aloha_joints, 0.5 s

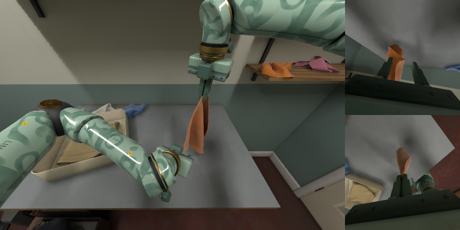R joints 127 24 -101 87 -102 113 59, 495 -104 356, 4 0 -100, -57 -82 -3, 4. L joints 93 15 -105 132 62 -101 129, 393 -33 158, 62 -32 -71, 46 89 -1, 50. Torso joints 331. Base. Head 0 40. Camera 154 -1 557, 77 0 -64, 0 -100 0
[1.628, 0.269, -1.840, 2.304, 1.085, -1.762, 2.252, 0.45, 2.216, 0.420, -1.754, 1.521, -1.787, 1.970, 1.027, 0.03, 0.331, 0.000, 0.000, 0.000, 0.001, 0.698]

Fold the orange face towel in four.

[1.607, 0.229, -1.844, 2.132, 1.039, -1.650, 2.164, 0.45, 2.215, 0.421, -1.754, 1.522, -1.787, 1.969, 1.031, 0.00, 0.331, 0.000, 0.000, 0.000, 0.001, 0.698]
